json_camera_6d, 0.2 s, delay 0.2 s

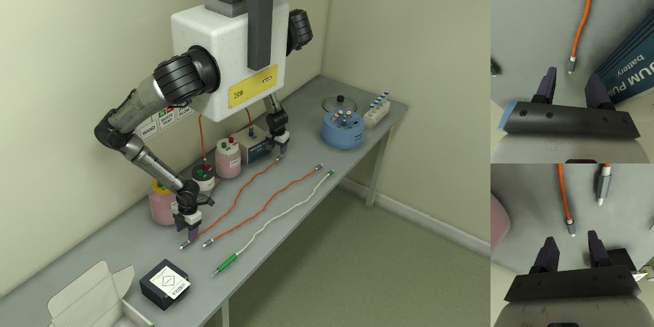R -214 248 1616, -9 83 54, 76 41 -50, 50. L 149 -69 2010, 7 70 71, -81 -37 46, 50. Base. Camera 2086, 1 -78 -63
{"right": {"position": [-0.214, 0.248, 1.616], "rotation": [0.646, -0.365, 0.671, 0.757, 0.414, -0.504], "gripper": 0.050}, "left": {"position": [0.149, -0.069, 2.010], "rotation": [-0.583, 0.606, -0.541, -0.809, -0.372, 0.455], "gripper": 0.050}, "base": [0.000, 0.000, 0.000]}

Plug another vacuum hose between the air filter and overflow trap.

{"right": {"position": [-0.217, 0.280, 1.643], "rotation": [0.618, -0.267, 0.740, 0.768, 0.408, -0.494], "gripper": 0.035}, "left": {"position": [0.152, -0.038, 2.039], "rotation": [-0.557, 0.694, -0.457, -0.819, -0.365, 0.443], "gripper": 0.035}, "base": [0.000, 0.000, 0.000]}
